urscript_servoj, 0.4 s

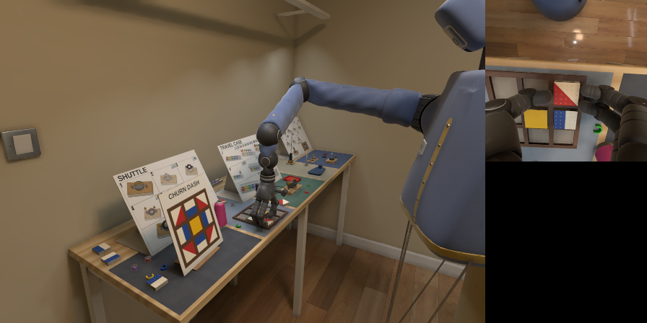R joints 100 32 -114 117 -70 -1 102, 650 -111 18, 1 0 -100, 32 95 0, 44, tips 0 -34 158, 15 32 160, -15 32 160. Torso joints 648. Base. Camera 466 905 579, 26 -92 -29, -96 -27 0
servoj([1.7532, 0.5521, -1.9900, 2.0410, -1.2152, -0.0157, 1.7759])
rq_move(182)
set_thumb([0.000, -0.034, 0.158])
set_index([0.015, 0.032, 0.160])
set_middle([-0.015, 0.032, 0.160])
set_torso([0.648])
set_base([0.000, 0.000, 0.0000])

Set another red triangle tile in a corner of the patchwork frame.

servoj([1.8068, 0.5785, -1.9621, 2.0349, -1.2508, 0.0507, 1.8584])
rq_move(178)
set_thumb([0.000, -0.035, 0.159])
set_index([0.015, 0.034, 0.160])
set_middle([-0.015, 0.034, 0.161])
set_torso([0.647])
set_base([0.000, 0.000, -0.0001])
